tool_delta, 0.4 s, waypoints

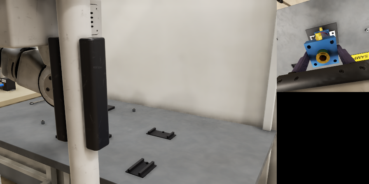R -201 247 982, 0 100 0, -85 0 53, 76. Base. Camera 430, 0 25 97, 100 0 0

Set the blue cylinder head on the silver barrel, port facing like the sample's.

R500500509500500500490 B500500500
